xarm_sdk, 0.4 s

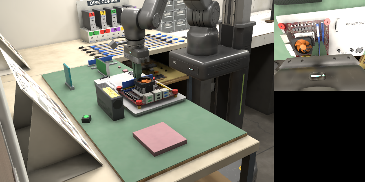R 478 107 87, 0 0 -100, -1 -100 0, 4. Base. Camera 966 997 483, -43 -80 -41, -87 50 -6
arm.set_servo_cartesian([478.5, 106.6, 86.5, -179.9, 0.0, -0.3])
arm.set_gripper_position(32)
base.move(0.0, 0.0, 0.0)

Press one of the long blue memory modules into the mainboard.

arm.set_servo_cartesian([477.6, 107.0, 77.1, -179.9, 0.0, -0.4])
arm.set_gripper_position(0)
base.move(0.0, 0.1, 0.0)
